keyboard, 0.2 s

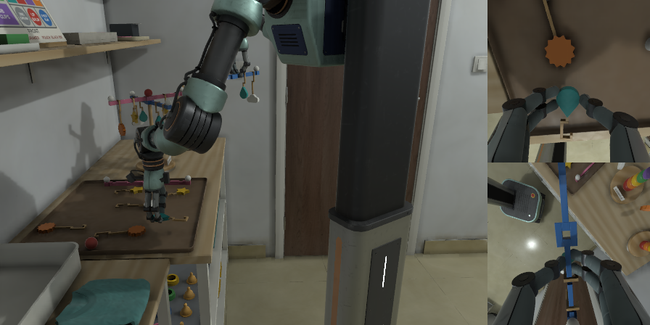R -23 160 1553, 0 100 -1, -78 1 62, 2, tips 0 -10 145, 12 8 147, -12 9 146. L -264 510 1018, 0 100 -1, 14 1 99, 29, tips 0 24 145, 12 -22 146, -12 -22 147. Base. Camera 1390, -1 33 94, 100 2 0

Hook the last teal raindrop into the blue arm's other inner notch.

R> d6 f4 w7 x2 L> d12 r20 w30 i4 q2 l3 x15
